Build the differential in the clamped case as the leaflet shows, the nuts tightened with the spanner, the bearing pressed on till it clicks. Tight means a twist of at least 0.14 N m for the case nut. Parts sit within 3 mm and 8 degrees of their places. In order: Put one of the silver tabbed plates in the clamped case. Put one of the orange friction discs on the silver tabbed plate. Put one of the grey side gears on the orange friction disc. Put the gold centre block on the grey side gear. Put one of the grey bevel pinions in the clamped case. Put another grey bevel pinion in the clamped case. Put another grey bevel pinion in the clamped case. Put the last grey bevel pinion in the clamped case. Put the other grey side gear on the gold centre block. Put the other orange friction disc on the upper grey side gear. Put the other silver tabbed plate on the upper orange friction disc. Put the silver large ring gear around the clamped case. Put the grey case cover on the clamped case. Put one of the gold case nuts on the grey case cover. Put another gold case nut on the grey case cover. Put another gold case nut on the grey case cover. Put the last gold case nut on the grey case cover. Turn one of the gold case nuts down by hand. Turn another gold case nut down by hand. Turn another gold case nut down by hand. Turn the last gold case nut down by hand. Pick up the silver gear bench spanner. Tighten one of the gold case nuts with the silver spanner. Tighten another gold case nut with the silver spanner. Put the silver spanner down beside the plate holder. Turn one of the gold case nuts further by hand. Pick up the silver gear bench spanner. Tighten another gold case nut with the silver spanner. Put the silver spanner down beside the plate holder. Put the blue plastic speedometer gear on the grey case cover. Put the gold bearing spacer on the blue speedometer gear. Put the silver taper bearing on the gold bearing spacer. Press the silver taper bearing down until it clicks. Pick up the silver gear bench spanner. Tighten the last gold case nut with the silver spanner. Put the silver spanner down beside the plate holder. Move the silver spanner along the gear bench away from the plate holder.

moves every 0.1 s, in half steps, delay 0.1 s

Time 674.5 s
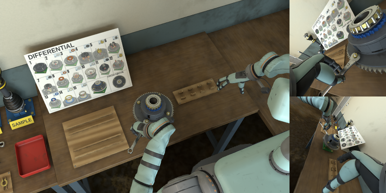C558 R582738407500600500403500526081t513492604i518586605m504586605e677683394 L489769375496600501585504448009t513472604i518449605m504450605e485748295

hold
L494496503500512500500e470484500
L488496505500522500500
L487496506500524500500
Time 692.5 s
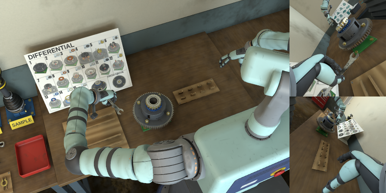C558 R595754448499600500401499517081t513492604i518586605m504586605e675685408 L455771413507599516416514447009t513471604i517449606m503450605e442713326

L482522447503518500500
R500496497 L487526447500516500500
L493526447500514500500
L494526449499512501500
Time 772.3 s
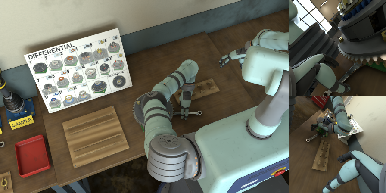C558 R595754448499600500401499517081t513492604i518586605m504586605e675685408 L538784408494600493498507600055t513493604i517427605m504425605e504718379

L499500499t500487500i500512500m500512500
L499502499i500510500m500512500
L499502499t500497500i500505500m500505500
L499500499t500498500i500503500m500505500
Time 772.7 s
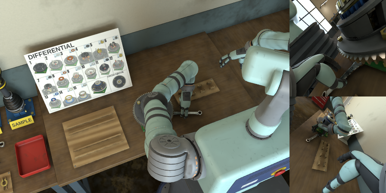C558 R595754448499600500401499517081t513492604i518586605m504586605e675685408 L537785409494600493498507600030t513482604i517440605m504438605e504718379

L500500497i500503500m500501500
L500502497t500494499i500505499m500502500
Lt500499500i500501500
L499500499i500499500m500502500
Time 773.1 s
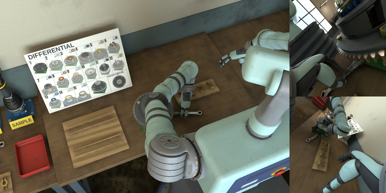C558 R595754448499600500401499517081t513492604i518586605m504586605e675685408 L538786409495600493498507600024t513479604i517444605m504440605e505718379

L497502497
L497502497
L499500499
L500500497
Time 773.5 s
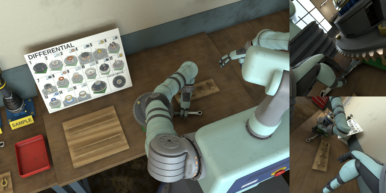C558 R595754448499600500401499517081t513492604i518586605m504586605e675685408 L537787409495600493498507600025t513480604i517442605m504442605e506719379

L500500497
L499502499e510494505
L497502497500502500500e508490506
L499500496e507492505
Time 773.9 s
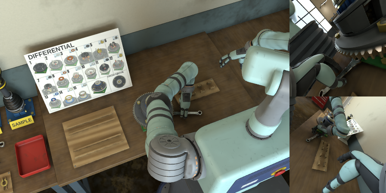C558 R595754448499600500401499517081t513492604i518586605m504586605e675685408 L538788409494600493499507600025t513480604i517442605m504442605e507718380

L500500497e508496503
L499502499e508496503
Le508496503
L500498497
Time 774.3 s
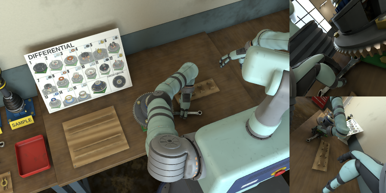C558 R595754448499600500401499517081t513492604i518586605m504586605e675685408 L538788409494600493499507600025t513480604i517442605m504442605e508717380

hold
hold
L497498497
Lt499500500
hold
hold
L499500496
hold
Lt499501500
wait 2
Lt500495500i500505500m500505500
Lt500490500i500510500m500510500
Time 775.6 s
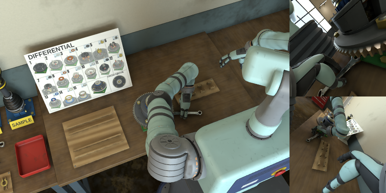C558 R595754448499600500401499517081t513492604i518586605m504586605e675685408 L538789409494600493499507600025t513480604i517442605m504442605e508717380

Lt500496500i500502500m500501500
Lt500491498i500505498m500502499
Lt500491498i500505498m500503499
Lm500504499
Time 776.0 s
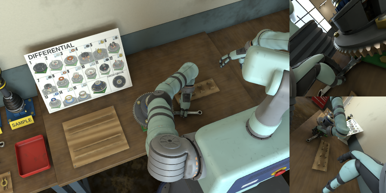C558 R595754448499600500401499517081t513492604i518586605m504586605e675685408 L538789409494600493499507600012t513473604i517449604m504447605e508717380

hold
hold
Li500504499
Lt500493498
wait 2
L502494496
L504490496e501490507
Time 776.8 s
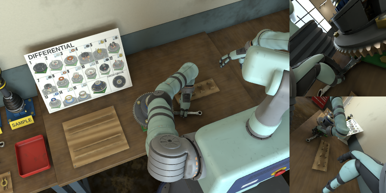C558 R595754448499600500401499517081t513492604i518586605m504586605e675685408 L538789409494600493499507600010t513472604i518449605m504449605e508717380

L510488496
L517488495
L524488494
L526490490
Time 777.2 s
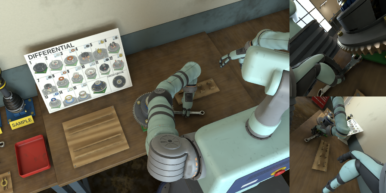C558 R595754448499600500401499517081t513492604i518586605m504586605e675685408 L542787408494600493499507600010t513472604i518449605m504449605e509715381

L525490483500504497500
L525490477499506496500
L523490474499506496500
L521490476499504496500
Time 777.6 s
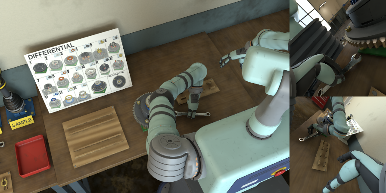C558 R595754448499600500401499517081t513492604i518586605m504586605e675685408 L547785405496600493503507600010t513472604i518449605m504449605e509716381

L515492481499504496500
L509494486
hold
Lt502494498i499505498
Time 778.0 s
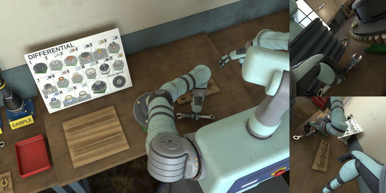C558 R595754448499600500401499517081t513492604i518586605m504586605e675685408 L550785402498600492505508600010t513472604i518449605m504449605e509716381

hold
hold
L500492497
L500484497
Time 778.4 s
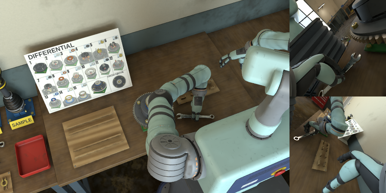C558 R595754448499600500401499517081t513492604i518586605m504586605e675685408 L550784402498600492505508600010t514472604i517450604m504449605e508716381

L499474496
L499464496
L499454496500498500500
L499448496
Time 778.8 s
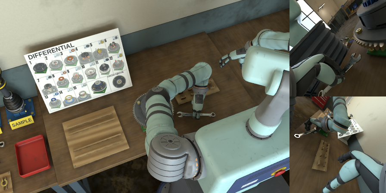C558 R595754448499600500401499517081t513492604i518586605m504586605e675685408 L550777402498600492504508600010t514472604i517450604m504449605e504712383

L497448494
L495452494500498500500t500493498i500504499
L486468494
L476484492
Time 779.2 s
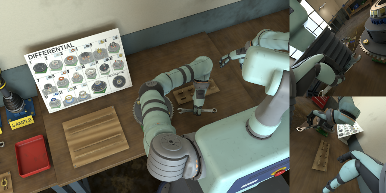C558 R595754448499600500401499517081t513492604i518586605m504586605e675685408 L549768401498600493503507600010t513472604i517449605m504449605e499707385

L472494490
L472500490
L478502490
L485500492
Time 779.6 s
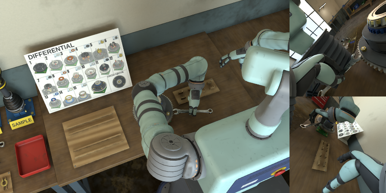C558 R595754448499600500401499517081t513492604i518586605m504586605e675685408 L543768399498600493503508600010t513472604i517449605m504449605e493707384

hold
hold
hold
hold
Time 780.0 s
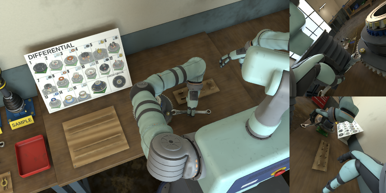C558 R595754448499600500401499517081t513492604i518586605m504586605e675685408 L543768399498600492503508600010t513472604i517449605m504449605e493707383

hold
L494498500501500499500
L490500504
L489500502501500499500
L492498497
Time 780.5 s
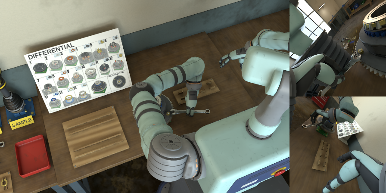C558 R595754448499600500401499517081t513492604i518586605m504586605e675685408 L541769400498600493503507600010t513472604i517449605m504449605e492707383

L496498496
L497498497
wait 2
L497496497500502500500t499494499i500505499
L497496497500504500500
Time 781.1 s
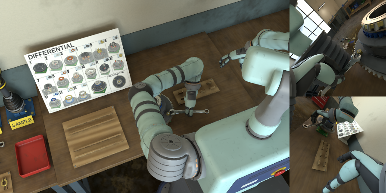C558 R595754448499600500401499517081t513492604i518586605m504586605e675685408 L541769400498600493503507600010t513472604i517449605m504449605e491707383

L497496494500504500500
L497498494500504500500t501492498m500503500
L496498496
L495496497
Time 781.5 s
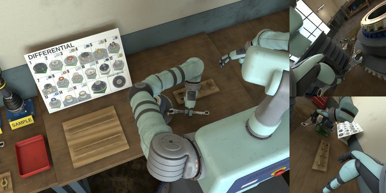C558 R595754448499600500401499517081t513492604i518586605m504586605e675685408 L540769399498600493506507600010t512472604i517450605m504449605e491707383

L493496495
L493496495
L492498497
hold
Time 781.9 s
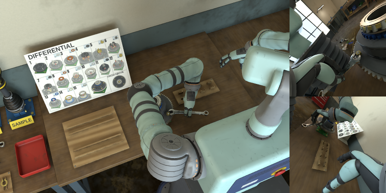C558 R595754448499600500401499517081t513492604i518586605m504586605e675685408 L539769399498600493506507600010t512472604i517450605m504449606e490707383

hold
hold
hold
hold
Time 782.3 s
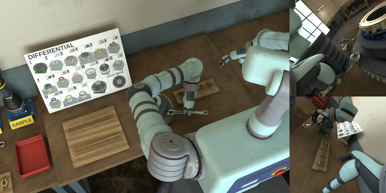C558 R595754448499600500401499517081t513492604i518586605m504586605e675685408 L539769399498600493506507600010t512472605i517450605m504450606e490707382

L503496497
hold
L500498500
hold
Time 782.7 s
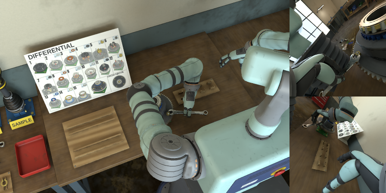C558 R595754448499600500401499517081t513492604i518586605m504586605e675685408 L539769399498600493506507600010t512472605i517450605m504450606e490707383

L496498498
L495496497
L495496497
L496498496
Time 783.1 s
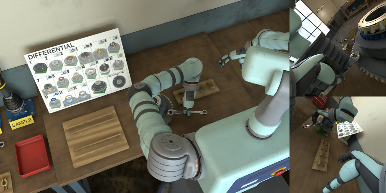C558 R595754448499600500401499517081t513492604i518586605m504586605e675685408 L539769399498600493506507600010t513472605i517450605m504450605e490707383

L496498496
hold
hold
hold
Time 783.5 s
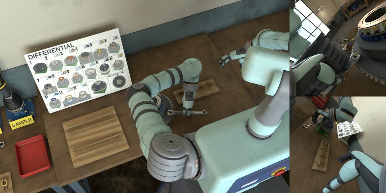C558 R595754448499600500401499517081t513492604i518586605m504586605e675685408 L538769399498600493506507600010t513472605i517450605m504450606e489707382

hold
L495496497500500497500
L492494494500502494500
L490494495500504494500
L490496495500504494500
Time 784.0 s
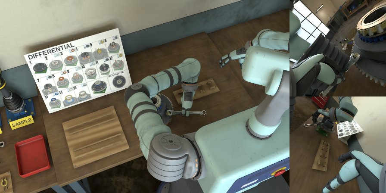C558 R595754448499600500401499517081t513492604i518586605m504586605e675685408 L537769399501600493508507599010t513472605i517450605m504450605e487707382

L493496490500514497500
L498496483500524500500
L498498480500528500500
L498498480500528500500
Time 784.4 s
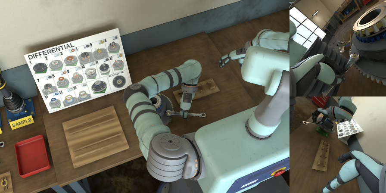C558 R595754448499600500401499517081t513492604i518586605m504586605e675685408 L536769396501600493523507597010t513473605i517450605m504450605e487707382

L495496480500530500500
L495496480500528500500
L495498486500516500500
hold
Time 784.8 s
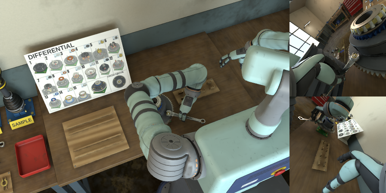C558 R595754448499600500401499517081t513492604i518586605m504586605e675685408 L536769393500600493540506591010t513473605i517450605m504450605e488706382

hold
L499496496500500500500
hold
hold
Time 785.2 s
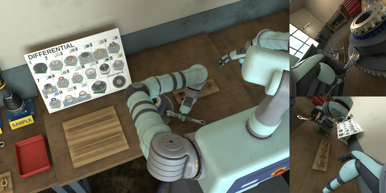C558 R595754448499600500401499517081t513492604i518586605m504586605e675685408 L536769393500600493540507591010t513473605i517450605m504450605e488706382

hold
hold
hold
L495498491500514500500
L494498484500526500500
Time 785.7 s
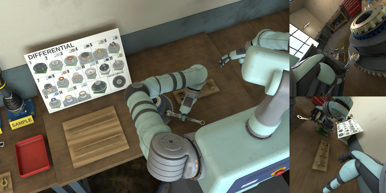C558 R595754448499600500401499517081t513492604i518586605m504586605e675685408 L535769393500600493541507591010t513473605i517450605m504450605e488706382

L495496486500518500500
hold
hold
Lm500501499
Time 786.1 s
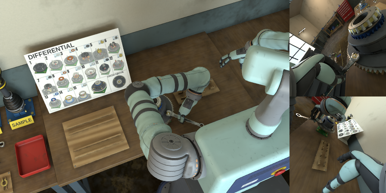C558 R595754448499600500401499517081t513492604i518586605m504586605e675685408 L535769391499600493551507586010t513473605i517450605m504451605e488706383

L499498496500502500500
L496498493500508500500
L495496491500512500500
L496496493
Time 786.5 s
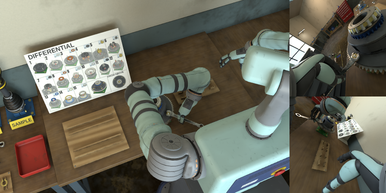C558 R595754448499600500401499517081t513492604i518586605m504586605e675685408 L535769391499600493554507584010t513473605i517450605m504451605e488706383

hold
hold
hold
L496498493501506499500
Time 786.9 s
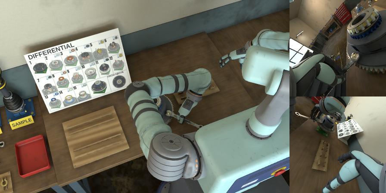C558 R595754448499600500401499517081t513492604i518586605m504586605e675685408 L534769391499600493556507583010t513473605i517450605m504451605e488706383

L495498491501510499500
hold
hold
L495496491500508500500m499500500e505488506
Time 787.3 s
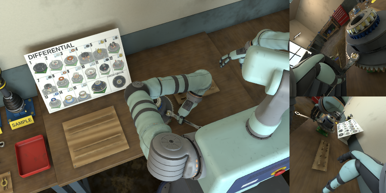C558 R595754448499600500401499517081t513492604i518586605m504586605e675685408 L534769390499600493560506580010t513473605i517451605m504451605e488706383

L492496488500516500500e504484507
Lm500501500
Lt500490497
L497498494i500503499
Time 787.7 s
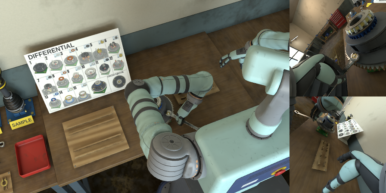C558 R595754448499600500401499517081t513492604i518586605m504586605e675685408 L533769389498600493565506576010t513474605i517451605m503451605e488704383

hold
hold
L499496496504502504500
L499496496508502509500
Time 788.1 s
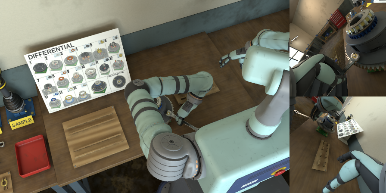C558 R595754448499600500401499517081t513492604i518586605m504586605e675685408 L533769389498600494565506576010t513473605i517451605m503451605e488703384

hold
L499498496
L499498499500496500500
L500498500500492500500
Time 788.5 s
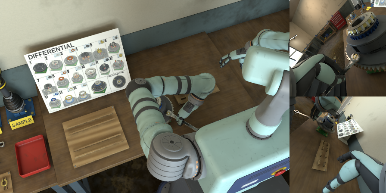C558 R595754448499600500401499517081t513492604i518586605m504586605e675685408 L533769389494600497565506576009t513473605i517450605m503451605e489703384

L501496501500490500500
L503496503500490500500
L503496503500490500500
L503498503500490500500
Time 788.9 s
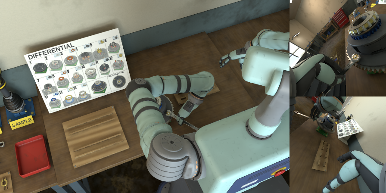C558 R595754448499600500401499517081t513492604i518586605m504586605e675685408 L534769390495600496559507580009t513472604i517450605m503450605e490703384

hold
hold
hold
L502496496
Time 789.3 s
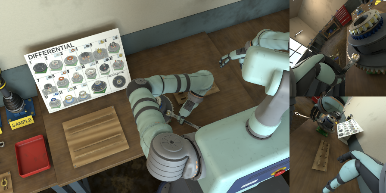C558 R595754448499600500401499517081t513492604i518586605m504586605e675685408 L534769390495600495557507582009t513472604i517449605m503450605e490703384

L504496496
L509496495
L512496495
L513496494
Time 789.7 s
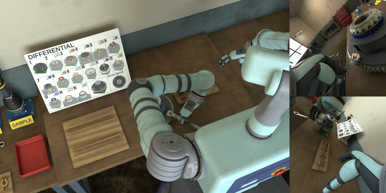C558 R595754448499600500401499517081t513492604i518586605m504586605e675685408 L536769390495600496557507582009t513472604i517449605m503450605e491703385

L512498492
L512498492
L512496495
L509496498500496500500
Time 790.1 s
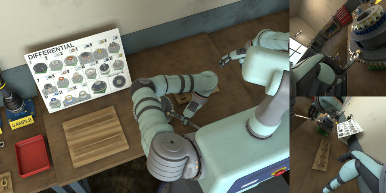C558 R595754448499600500401499517081t513492604i518586605m504586605e675685408 L539769389495600496557507582003t513468603i517452604m503451605e493703385

L506496500500490500500i500503499m500502499
L510496505501482499500i500502500
L515496508501476499500t500506502i500497501m500499501
L515496516500470500500t500501501i500499501m500500501
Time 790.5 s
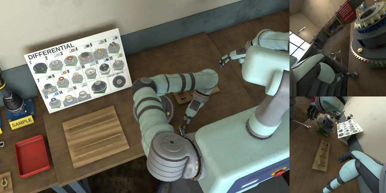C558 R595754448499600500401499517081t513492604i518586605m504586605e675685408 L542768390495600495546506589000t513466603i517454604m503452604e494703385

L514496525500466500500t500504502i500498501m500499501
L514494531500462500500t500499500i500501500m500501500
L514494533500460500500t500502501i500499500m500499500
L509496537503460500500
